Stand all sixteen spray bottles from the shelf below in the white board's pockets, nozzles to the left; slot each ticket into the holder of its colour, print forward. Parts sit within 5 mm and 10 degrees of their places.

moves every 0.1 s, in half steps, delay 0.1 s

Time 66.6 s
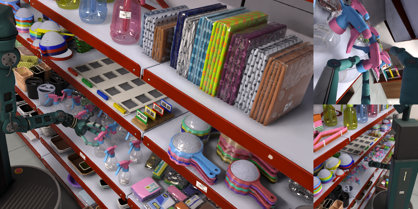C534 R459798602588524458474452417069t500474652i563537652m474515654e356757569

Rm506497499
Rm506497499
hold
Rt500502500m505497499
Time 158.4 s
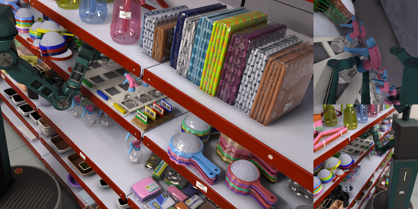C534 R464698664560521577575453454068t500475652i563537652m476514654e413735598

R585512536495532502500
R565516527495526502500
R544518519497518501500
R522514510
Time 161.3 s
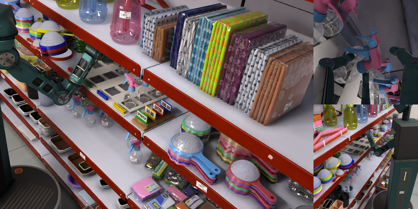C534 R480707671579524556560451437086t500460652i563537652m465520653e409735604

R466500455503496499500
R454504425504494497500
R452508406504492497500
R454514393504492495500
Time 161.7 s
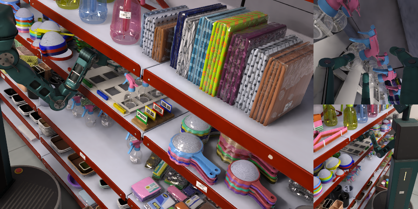C534 R472708657577522560562451438086t500460652i563537652m465520653e405741595

R457516391504494495500
R459520391504496495500
R459520391504496495500
R460520390506496496500
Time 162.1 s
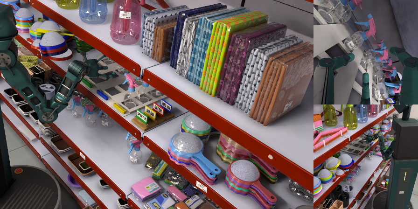C534 R463712635575517563562451439086t500460652i563537652m465520653e396749580

R460520390506498496500
R456524392506500496500
R453528395506500496500
R450538401506502496500
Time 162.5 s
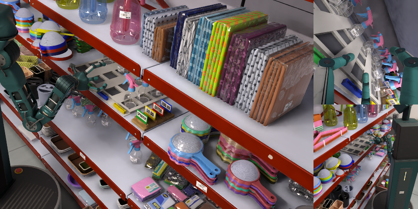C534 R453716612575513565562452437086t500460652i563537652m465520653e382754570

R451550408504506497500
R461572428503510499500
R477592447502510501500
R491608463499508502500
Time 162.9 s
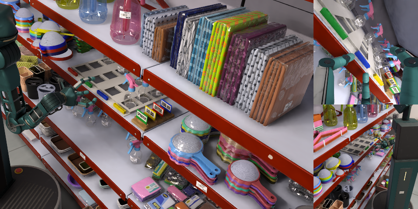C534 R445730597578510561558453433086t500460652i563537652m465520653e363757572

R503614470496508503500
R512616475496506503500
R516616477496504503500
R522614482496504503500
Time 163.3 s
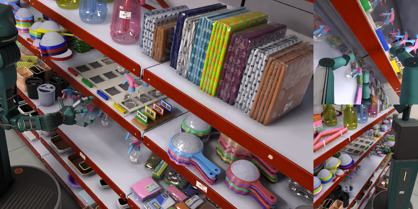C534 R447754591580511558556453432086t500460652i563537652m465520653e355757577

R529612490
R548600506496502505500
R566588519495502506500
R580578532493502505500
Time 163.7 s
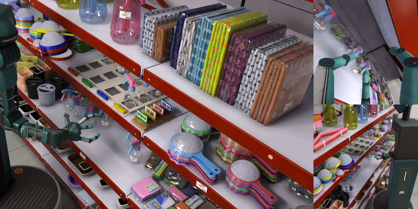C534 R457775592581514557556453432086t500460652i563537652m465520653e360757574

R586570537493500505500
R591562542493500505500
R590558543494502508500
R582554542495502506500
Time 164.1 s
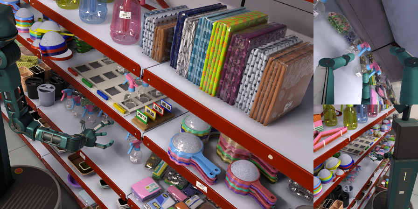C534 R475789600581520556557452434086t500460652i563537652m465520653e375756570

R573546537495500506500
R559534530496500505500
R543524521496502505500
R523512511
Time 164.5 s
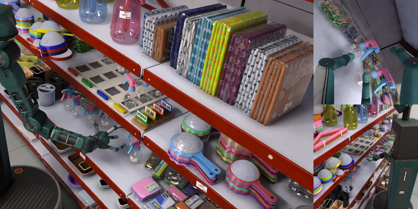C534 R487798606580524555559451435086t500460652i563537652m465520653e390752570

R507502503
hold
hold
R500500500
hold
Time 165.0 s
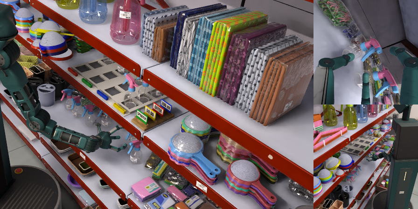C534 R488798607580524554559451435086t500460652i563537652m465520653e391751570

R509500509
R523500526
R536500542
R541500549500498500500
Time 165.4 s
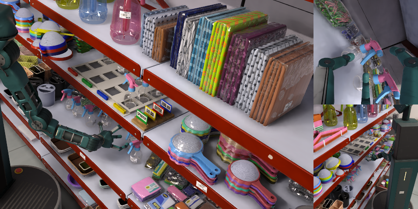C534 R492798612580524554559451435086t500460652i563537652m465520653e396749572

R543500549
R538500545
R531500537
R522498528
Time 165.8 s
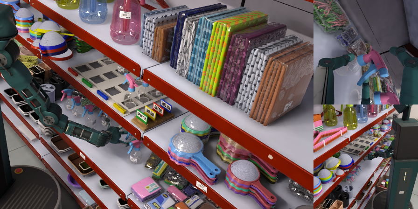C534 R500798621580524555559451436086t500460652i563537652m465520653e407743575

R515498516
R505500507
hold
hold
